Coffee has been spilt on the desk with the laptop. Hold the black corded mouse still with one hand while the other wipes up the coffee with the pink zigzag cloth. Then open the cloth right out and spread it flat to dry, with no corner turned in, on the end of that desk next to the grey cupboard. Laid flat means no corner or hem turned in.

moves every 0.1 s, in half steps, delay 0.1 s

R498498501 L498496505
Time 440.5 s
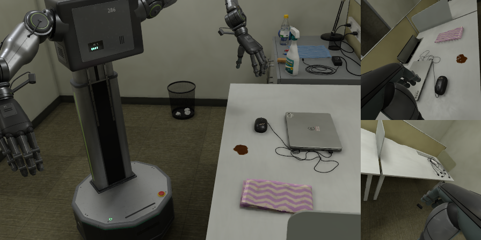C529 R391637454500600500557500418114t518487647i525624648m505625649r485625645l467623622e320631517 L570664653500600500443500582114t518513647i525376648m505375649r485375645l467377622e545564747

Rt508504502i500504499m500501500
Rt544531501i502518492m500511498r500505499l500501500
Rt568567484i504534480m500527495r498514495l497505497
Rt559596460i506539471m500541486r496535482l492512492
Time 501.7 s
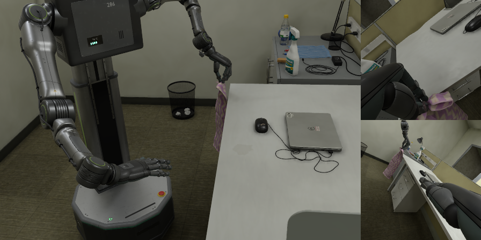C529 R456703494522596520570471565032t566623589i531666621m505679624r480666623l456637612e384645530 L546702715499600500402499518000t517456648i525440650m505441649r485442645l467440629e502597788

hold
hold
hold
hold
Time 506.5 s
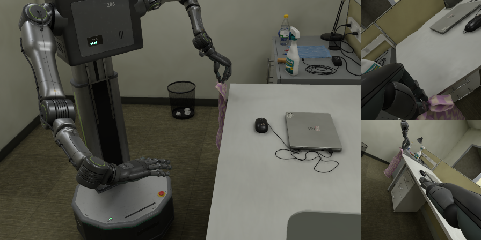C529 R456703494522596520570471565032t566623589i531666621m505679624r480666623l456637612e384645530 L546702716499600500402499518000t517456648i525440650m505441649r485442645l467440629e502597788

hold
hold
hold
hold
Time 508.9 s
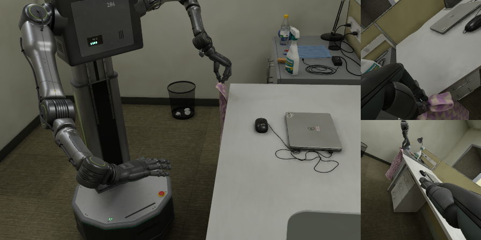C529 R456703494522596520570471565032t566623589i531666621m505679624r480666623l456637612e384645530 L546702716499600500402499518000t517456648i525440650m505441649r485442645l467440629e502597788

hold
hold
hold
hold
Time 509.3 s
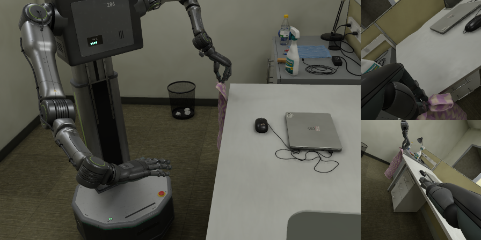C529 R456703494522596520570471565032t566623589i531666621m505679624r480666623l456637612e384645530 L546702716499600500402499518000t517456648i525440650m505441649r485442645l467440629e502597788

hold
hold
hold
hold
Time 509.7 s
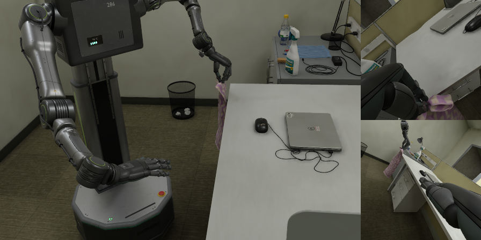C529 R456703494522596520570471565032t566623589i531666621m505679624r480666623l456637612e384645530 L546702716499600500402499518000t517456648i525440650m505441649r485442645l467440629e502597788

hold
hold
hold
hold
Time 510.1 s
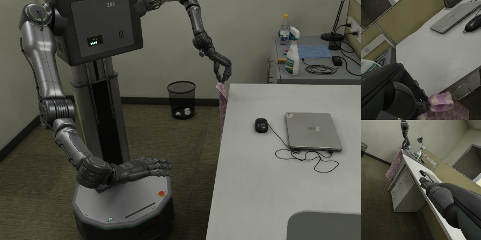C529 R456703494522596520570471565032t566623589i531666621m505679624r480666623l456637612e384645530 L546702716499600500402499518000t517456648i525440650m505441649r485442645l467440629e502597788

hold
hold
hold
hold
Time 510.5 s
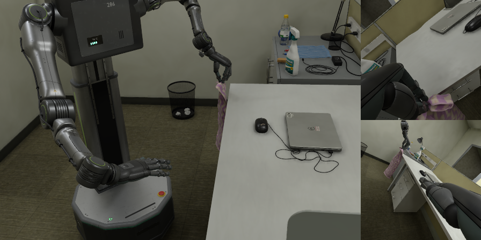C529 R456703494522596520570471565032t566623589i531666621m505679624r480666623l456637612e384645530 L546702716499600500402499518000t517456648i525440650m505441649r485442645l467440629e502597788

hold
hold
hold
hold
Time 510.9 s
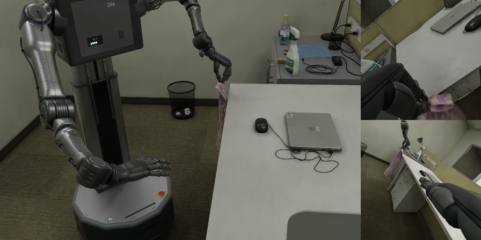C529 R456703494522596520570471565032t566623589i531666621m505679624r480666623l456637612e384645530 L546702716499600500402499518000t517456648i525440650m505441649r485442645l467440629e502597788

hold
hold
hold
hold
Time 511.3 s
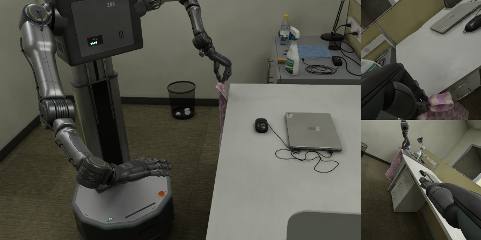C529 R456703494522596520570471565032t566623589i531666621m505679624r480666623l456637612e384645530 L546702716499600500402499518000t517456648i525440650m505441649r485442645l467440629e502597788

hold
hold
hold
hold
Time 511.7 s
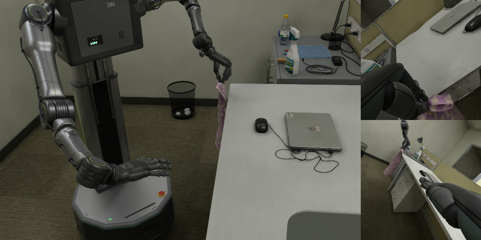C529 R456703494522596520570471565032t566623589i531666621m505679624r480666623l456637612e384645530 L546702716499600500402499518000t517456648i525440650m505441649r485442645l467440629e502597788

hold
hold
hold
hold
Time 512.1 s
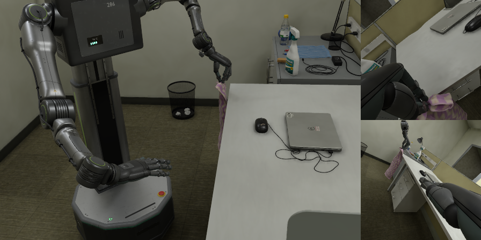C529 R456703494522596520570471565032t566623589i531666621m505679624r480666623l456637612e384645530 L546702716499600500402499518000t517456648i525440650m505441649r485442645l467440629e502597788

hold
hold
hold
hold
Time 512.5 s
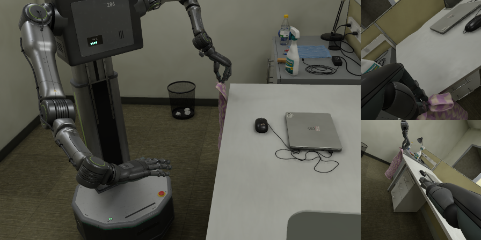C529 R456703494522596520570471565032t566623589i531666621m505679624r480666623l456637612e384645530 L546702716499600500402499518000t517456648i525440650m505441649r485442645l467440629e502597788

hold
hold
hold
hold
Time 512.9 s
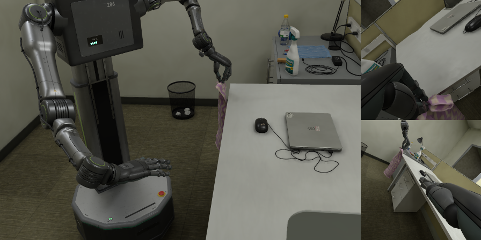C529 R456703494522596520570471565032t566623589i531666621m505679624r480666623l456637612e384645530 L546702716499600500402499518000t517456648i525440650m505441649r485442645l467440629e502597788

hold
hold
hold
hold
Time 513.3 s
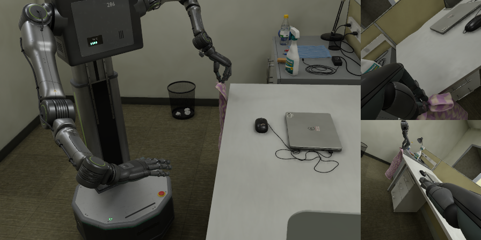C529 R456703494522596520570471565032t566623589i531666621m505679624r480666623l456637612e384645530 L546702716499600500402499518000t517456648i525440650m505441649r485442645l467440629e502597788

hold
hold
hold
hold
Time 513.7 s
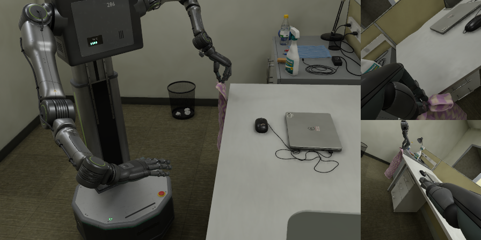C529 R456703494522596520570471565032t566623589i531666621m505679624r480666623l456637612e384645530 L546702716499600500402499518000t517456648i525440650m505441649r485442645l467440629e502597788

hold
hold
hold
hold
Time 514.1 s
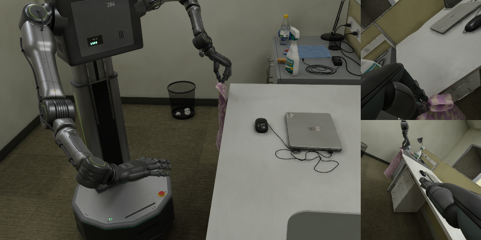C529 R456703494522596520570471565032t566623589i531666621m505679624r480666623l456637612e384645530 L546702716499600500402499518000t517456648i525440650m505441649r485442645l467440629e502597788

hold
hold
hold
hold
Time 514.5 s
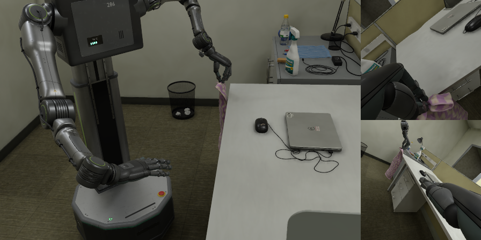C529 R456703494522596520570471565032t566623589i531666621m505679624r480666623l456637612e384645530 L546702716499600500402499518000t517456648i525440650m505441649r485442645l467440629e502597788

hold
hold
hold
hold
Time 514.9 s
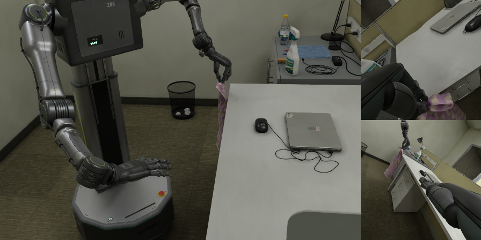C529 R456703494522596520570471565032t566623589i531666621m505679624r480666623l456637612e384645530 L546702716499600500402499518000t517456648i525440650m505441649r485442645l467440629e502597788

hold
hold
hold
hold
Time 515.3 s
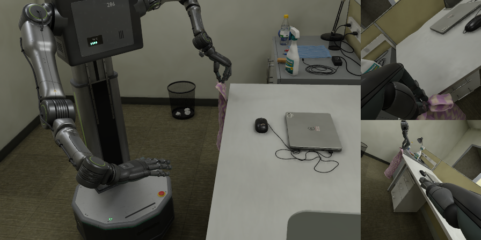C529 R456703494522596520570471565032t566623589i531666621m505679624r480666623l456637612e384645530 L546702716499600500402499518000t517456648i525440650m505441649r485442645l467440629e502597788

hold
hold
hold
L506494504501506502500
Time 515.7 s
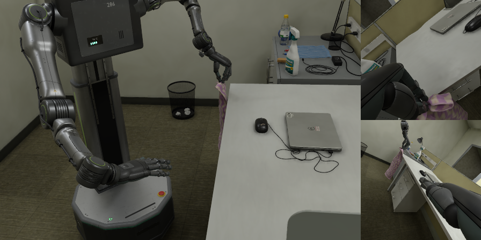C529 R456703494522596520570471565032t566623589i531666621m505679624r480666623l456637612e384645530 L546702716499600500402499518000t517456648i525440650m505441649r485442645l467440629e502597788

L517492510501512506500
L531490517502520510500
L546490521504524514500
L558488518505524517500
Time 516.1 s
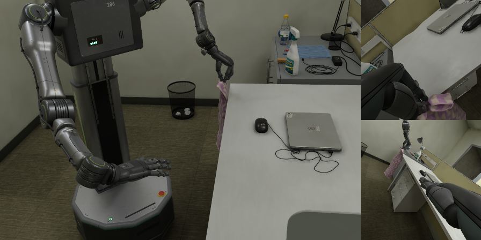C529 R456703494522596520570471565032t566623589i531666621m505679624r480666623l456637612e384645530 L549702717496600501403496525000t517456648i525440650m505441649r485442645l467440629e508590785

L567486512506518519500
L571484504506510519500
L571486497507504516500
L568486492507502516500
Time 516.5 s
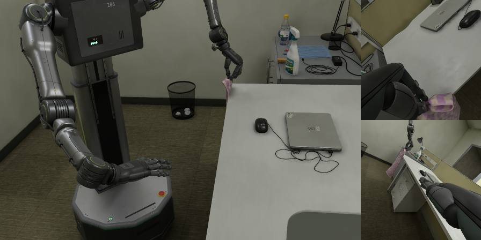C529 R457703494522596520570471565032t566623589i531666621m505679624r480666623l456637612e384645530 L560700719485599505408484534000t517456648i525440650m505441649r485442645l467440629e523575775

L566488491506500515500
L563488490506500515500
L565490489506498513500
L573492488505498511500
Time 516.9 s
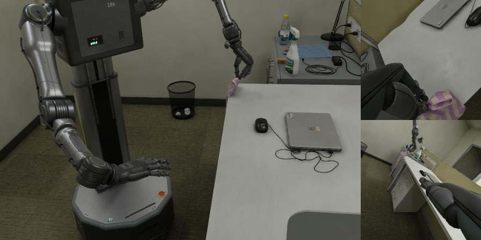C529 R456703494522596520570471565032t566623589i531666621m505679624r480666623l456637612e384646530 L572699718476597509410474534000t517456648i525440650m505441649r485442645l467440629e530574769

L583496486503496507500
L589498483500496504500
L592502482498494501500
L595502483499494498500
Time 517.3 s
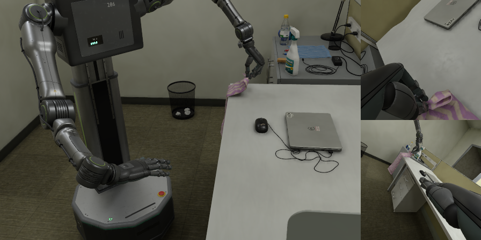C529 R456703494522596520570471565032t566623589i531666621m505679624r480666623l456637612e384646530 L586698716471595510410469531000t517456648i525440650m505441649r485442645l467440629e531585768

L595504483499494498500
L595502483501494497500
L595504483501494497500
L595506483501494497500
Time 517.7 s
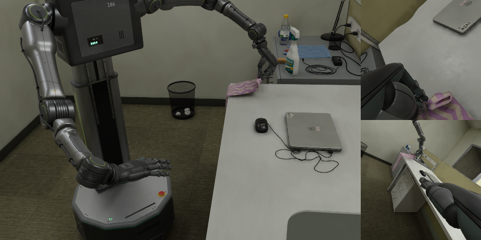C529 R456703494522596520570471565032t566623589i531666621m505679624r480666623l456637612e384646530 L603699712470595509409469528000t517456648i525440650m505441649r485442645l467440629e533600764

L589510483500494496500
L582512484499492492500
L577514486499490487500
L575516487497490484500
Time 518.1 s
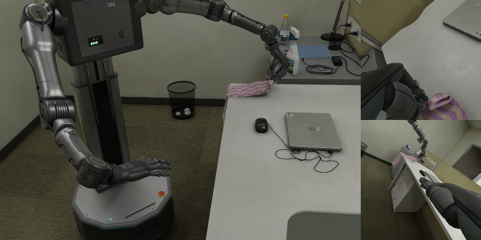C529 R457703494522596520570471565032t566623589i531666621m505679624r480666623l456637612e384646530 L618702709472596507408471525000t517456648i525440650m505441649r485442645l467440629e538614754

L573520488496490482500
L571522489496490482500
L565524489497492484500
L555522491498494486500
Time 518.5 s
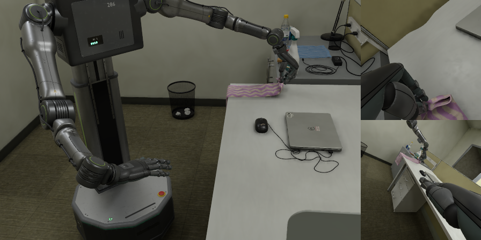C529 R456703494522596520570471565032t566623589i531666621m505679624r480666623l456637612e384646530 L631705707480598503404479520000t517456648i525440650m505441649r485442645l467440629e541623745

L547520493498498486500
L541520493499498487500
L539520494499500487500
L537522495499500487500
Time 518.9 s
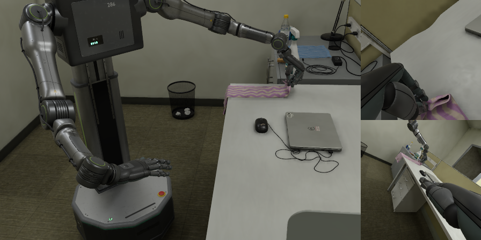C529 R456703494522596520570471565032t566623589i531666621m505679624r480666623l456637612e384646530 L640710705486599502403486518000t517456648i525440650m505441649r485442645l467440629e543629736

L535522496499500487500
L533520495500500489500
L524516494500500491500
L514508496
